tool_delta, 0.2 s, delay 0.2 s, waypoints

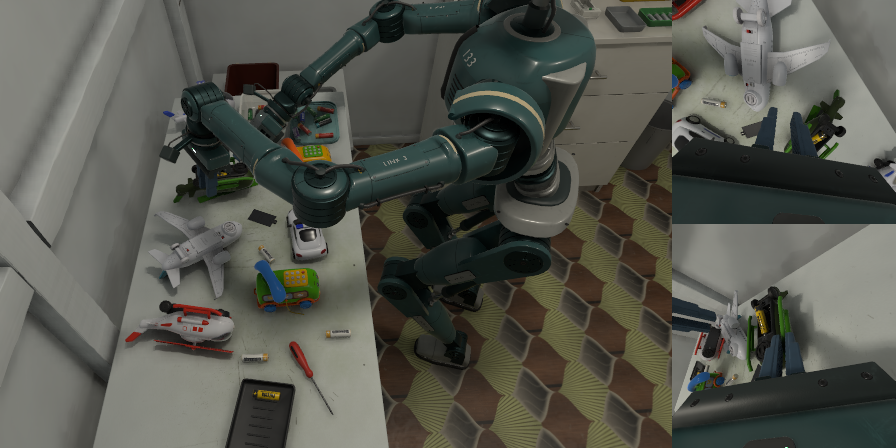R -233 789 831, -68 50 -53, -28 49 82, 6. L -271 732 676, -16 98 -9, -62 -3 78, 20. Base. Camera 1614, 0 79 62, 100 0 0

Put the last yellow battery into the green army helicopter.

R501499500500500500494 L544381504511492416501 B500500500
